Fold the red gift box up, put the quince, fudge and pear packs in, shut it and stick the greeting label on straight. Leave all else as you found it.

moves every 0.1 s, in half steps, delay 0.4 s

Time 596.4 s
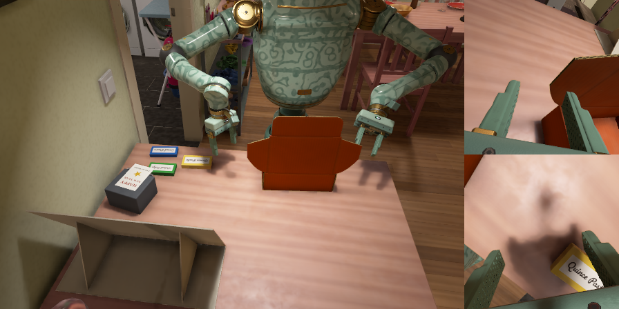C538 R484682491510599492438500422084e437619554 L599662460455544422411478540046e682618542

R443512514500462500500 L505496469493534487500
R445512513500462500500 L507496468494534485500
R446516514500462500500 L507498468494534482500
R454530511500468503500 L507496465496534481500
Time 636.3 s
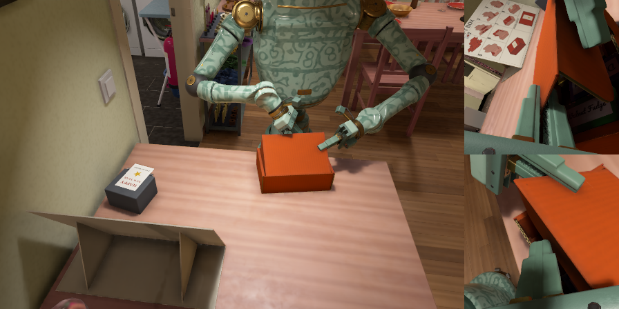C538 R558678496567571476467500406000e460647546 L567674477413523456502590543005e669640544

hold
R493498500500500500500
R472480515500494500500e474482511
R449456529500488500500e447460516
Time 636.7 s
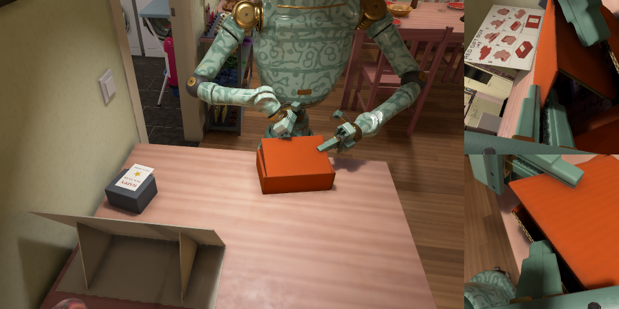C538 R558681496567571477467500406000e460648547 L567676478413519455502594534005e667646549

R446432521500490500500
R458426500500494500500
R476446470
R488474449
R498508442
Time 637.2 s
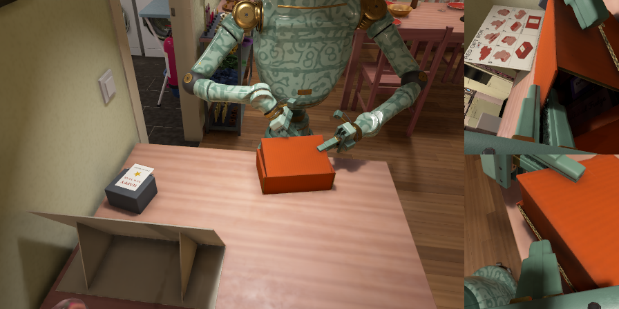C538 R552676500568571480472500404000e452641549 L567675478413518455502594534005e667646549

R503530449 L500500500499500498516
R502528469
hold
R499504498
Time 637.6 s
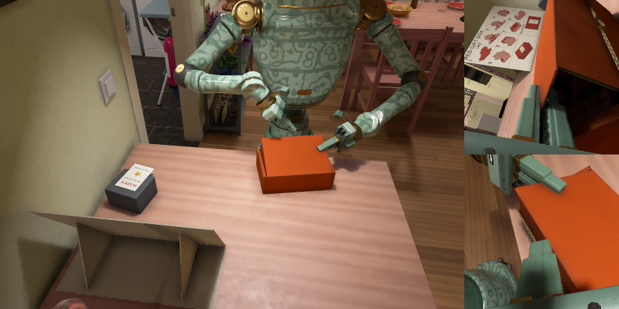C538 R547667493568571481474500404000e452637544 L567675479413518455502594534005e668646549

L504496502
L530496503
L555496505
L571498506
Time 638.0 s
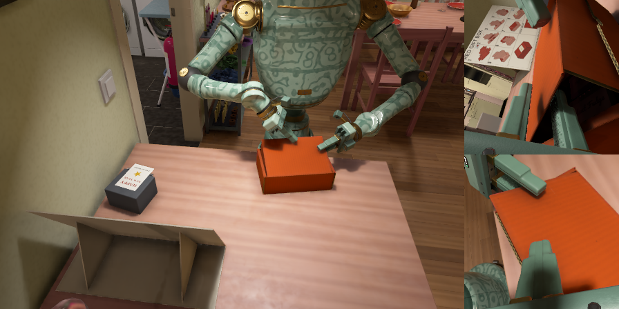C538 R548671488568571482474500403000e454639543 L567676479413519455503594534022e668646549

R500504503 L568498505
R500526507 L542498504
R499548513 L516498501
R498554511
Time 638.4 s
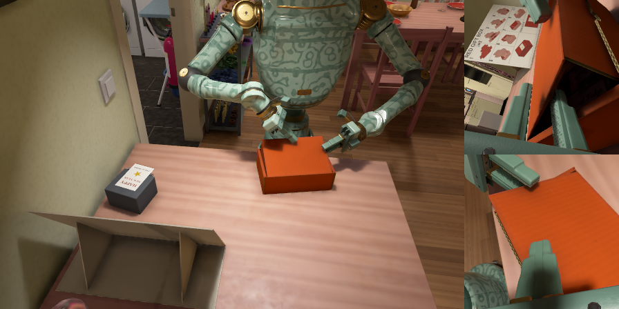C538 R548671488568571482474500404000e454639543 L574675479413519455503594534021e673644553

R497546507
R498536504
R500526503
R501516502
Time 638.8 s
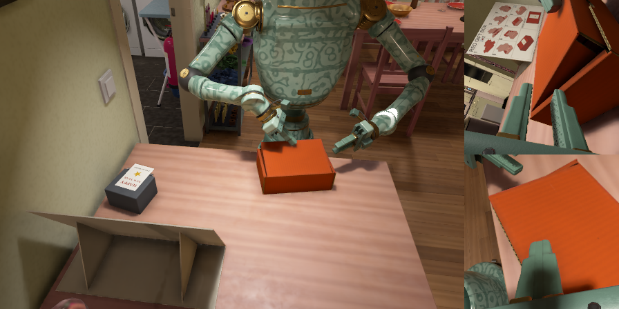C538 R548678489568571481474500404000e454642546 L582675480413519455503594534021e676643556

hold
hold
L500500500
hold
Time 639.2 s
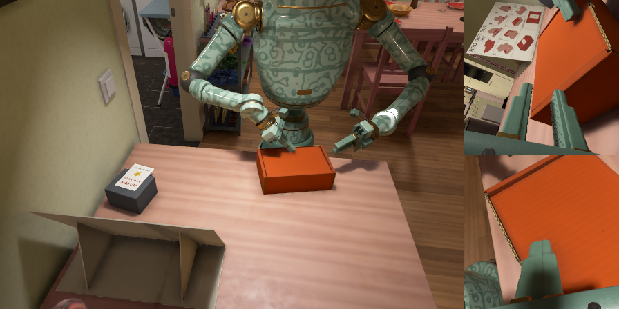C538 R548683490569570481473500404000e455643547 L582675480413519455503594534021e676643556

R498492501 L495500496506500501478
R497454502501500504500 L487498492517498500500
R477432499493504507538 L482494488523496498500
R440448496485508513500 L480492490525496497500
R409476494478512518500 L480494490526496496500
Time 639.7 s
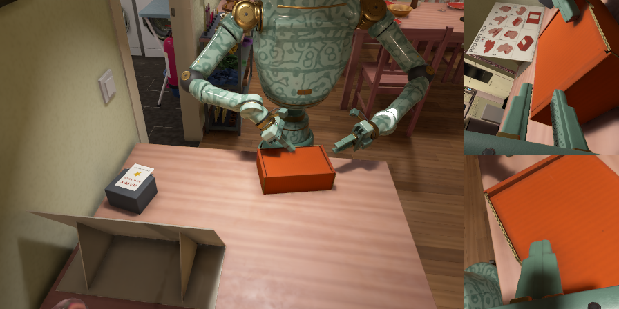C538 R548683490569570481473500404000e454643547 L582675480413519455503594534021e676643555

R395492492475514520500 L479496488526496496500
R390498491475514523500e445450557 L479496488526496496500
R390498491475512523500e449444556 L482494488525496497500
R388496492473512524500 L482494488526496499500
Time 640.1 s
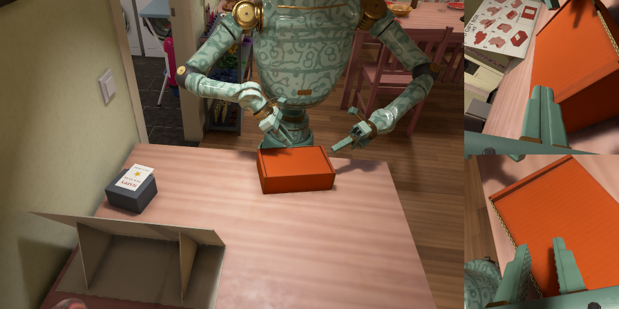C538 R540673489563573473470491405038e446635550 L578674478414526457502587549000e676634546

R388496492473514524500 L481496491528496497500
R388496492473514524500 L480494492526496496500
R388496492475514523500 L480494490526496496500
R388496492475514523500 L482494488525496497500
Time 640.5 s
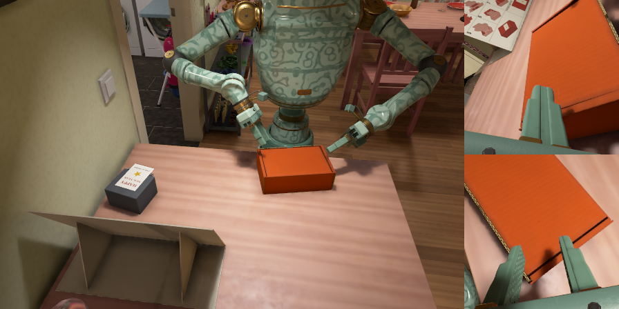C538 R517672487547575454464469412038e435623561 L574673475416536460502577564000e673623536

R390494491473514524500 L482494488525496497500
R393496491473512524500 L481494491525496497500
R393498491472512523500 L480494490526496496500
R395502492474512521500 L480494490526496496500
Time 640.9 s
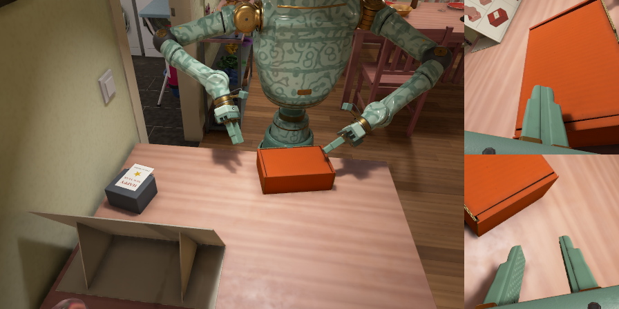C538 R493672485529572436463447424038e429605569 L569672473418545465501563578000e667613527

R398506492473514524500 L480492490525496497500
R403512491473514524500 L481492491526496499500
R410518491472514523500 L480494492526496499500
R413520491472514523500 L479492491525496497500
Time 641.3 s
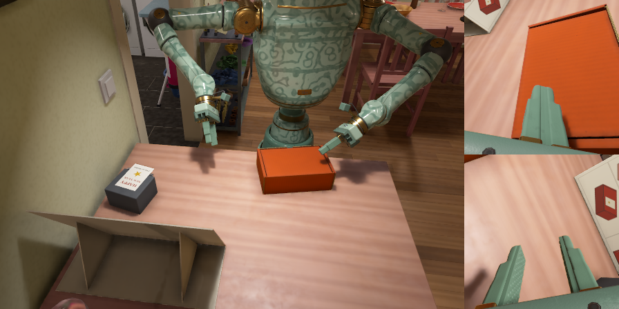C538 R470672484511561422467428439038e428591570 L565671470420552471499547588000e658603521

R414524493472514523500 L479492491525496497500
R412524494473516524500 L481492491526496496500
R414524493475516523500 L481494491526496496500
R414524493473514524500 L480492490525496497500
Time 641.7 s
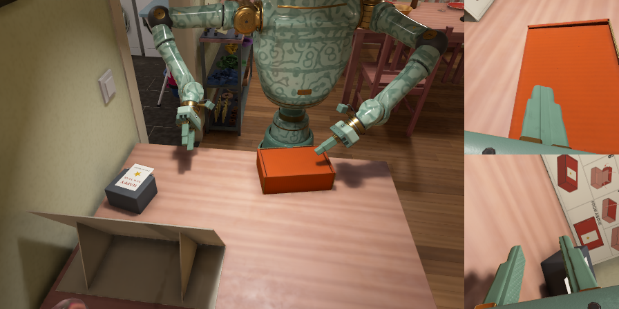C538 R451675482495546411475413457038e428596571 L561669468421558479497530595000e650596517

R415524495472514523500 L479492491526494499500
R433518496478512518500 L485492493520496498500
R466508500 L493496497
R491500501497504502500
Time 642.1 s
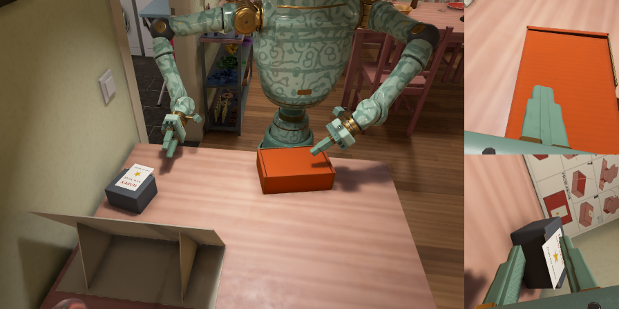C538 R432680480480526406488404476038e429608572 L557668466423563489495511599000e639592515

hold
hold
hold
R494502485
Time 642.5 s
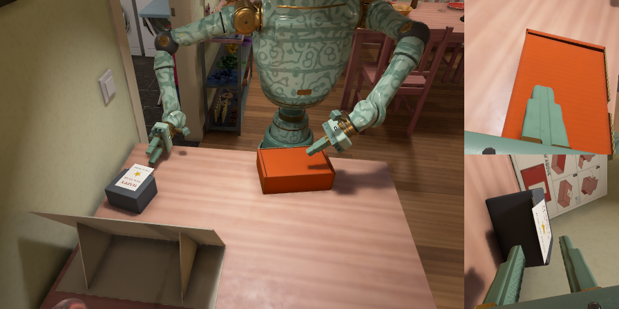C538 R421683480472512405496401488038e431616572 L554667465424565494493500600000e634591514

R491502470
R488504462
R489506464
R487506465
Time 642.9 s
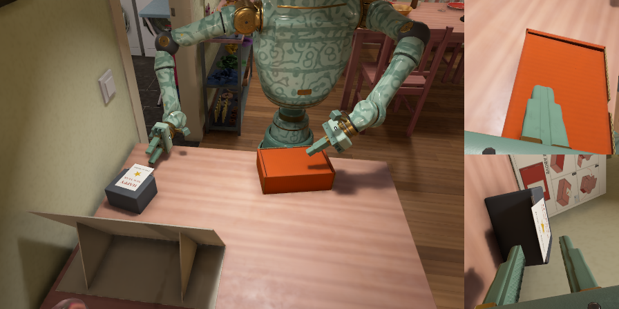C538 R421683479472512405497401488038e431617572 L554667465424564494493500600000e634591514

R489504468
R493502480
hold
hold
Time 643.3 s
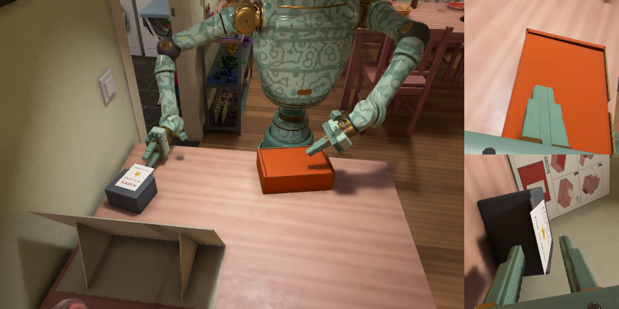C538 R419684471472512405497401489038e433622569 L554667465424564494493500600000e634591514

R501498502502500499462
hold
hold
hold
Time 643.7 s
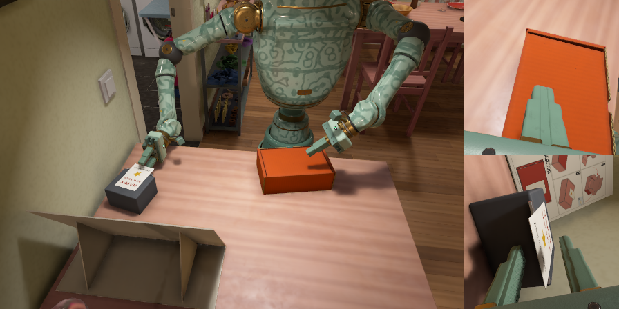C538 R417685468472512405497401489038e434624568 L554667465424564494493500600000e634591514

hold
hold
R504462516
R515424531
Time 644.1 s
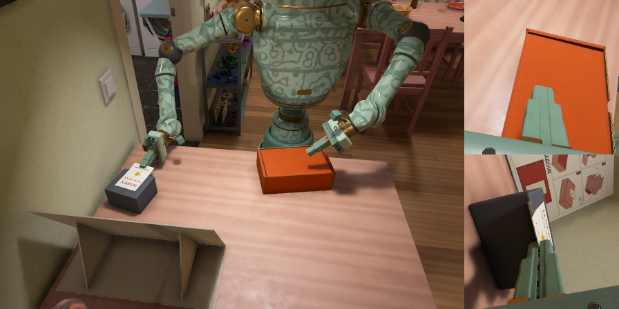C538 R418685468472512405496401488000e434624568 L554667465424564494493500600000e634591514

R535418534500498503500
R559440527500494503500
R583470516498490501500
R601488511500488500500
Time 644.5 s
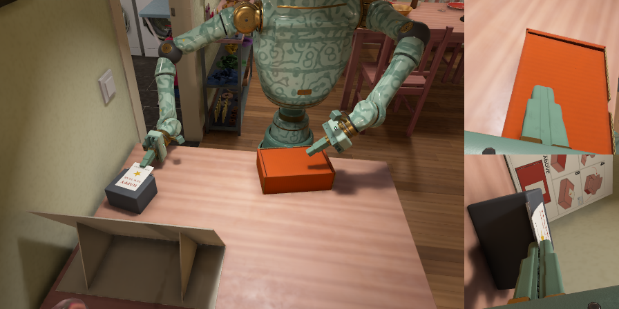C538 R418680470471513405495401488000e431615570 L554667465424564494493500600000e634591514

R609500511500488500500
R611500511498488501500
R611502511498488501500
R610500509500486500500
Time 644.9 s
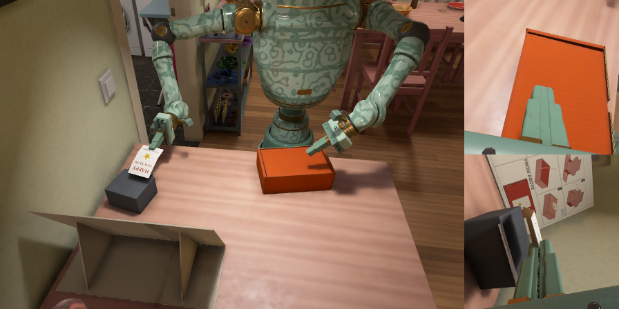C538 R432670475476513404497401488000e429608571 L554667465424564494493500600000e634591514

R610500509500486500500
R611500511500486500500e517548493
R611502511500488500500e520552490
R610502509499488498500e525558490
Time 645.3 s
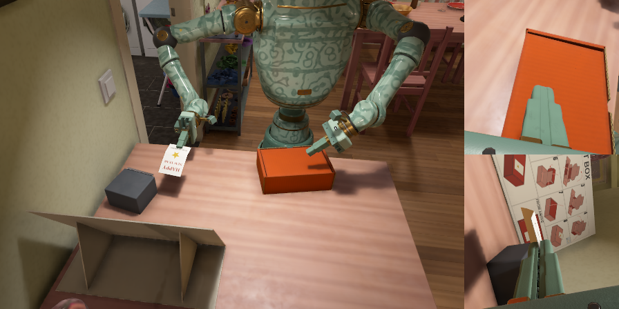C538 R454671477483513402498401487000e430615571 L554667465424564494493500600000e634591514

R611502511499486498500e529562492
R611502511500486500500e532562489
R610502512500488500500e537562486
R610502512500488500500e543562484
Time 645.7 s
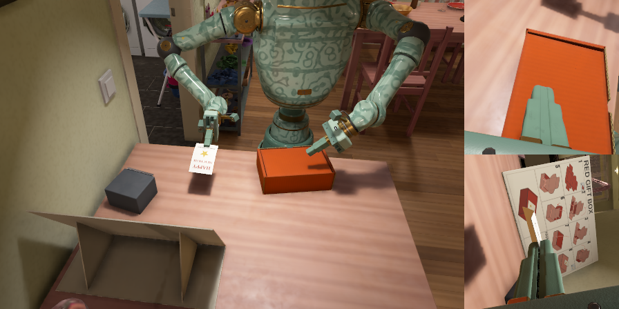C538 R478671479492513401499401487000e434626570 L554667465424564494493500600000e634591514

R610502512500486500500e547560483
R609502511500486500500e552558483
R611502511500488500500e558558481
R611502511500488500500e564554479
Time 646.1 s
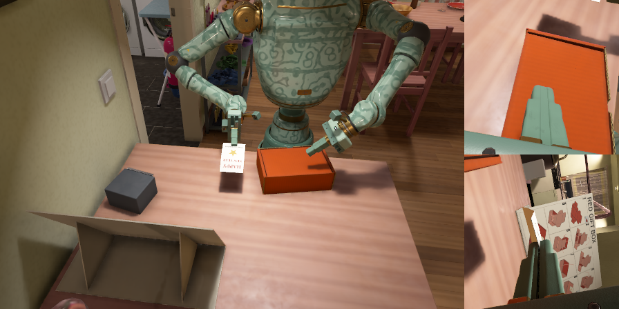C538 R501671481501513401500401487000e442639567 L554667465424564494493500600000e634591514

R611502514500486500500e564550479
R601502511500488500500e562542480
R565502508500492500500
hold
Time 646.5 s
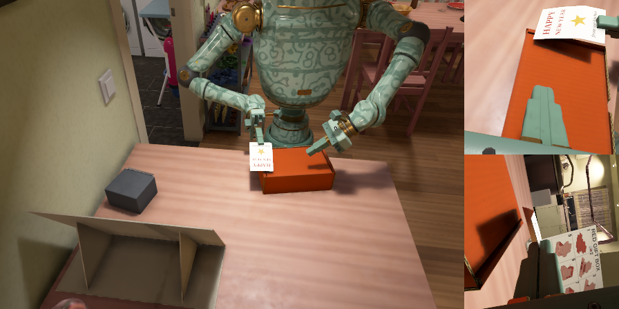C538 R524672483510513401501401487000e455651563 L554667465424564494493500600000e634591514

R502500503
hold
hold
hold
